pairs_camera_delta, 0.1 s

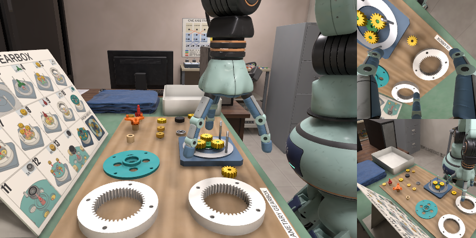R 82 38 448, -1 95 31, 16 31 -94, 142, tips 0 -82 146, 71 41 147, -71 41 147. Base. Camera 288, 1 -95 -31

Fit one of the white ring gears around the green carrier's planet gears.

position x=+1 y=+19 z=-22 rotation rx=-0.2 ry=-0.9 rz=-0.4 index index_x=+0 index_y=+0 index_z=+0 middle middle_x=+0 middle_y=+0 middle_z=+0 | base forward=+0 left=+0 turn_left=+0.0
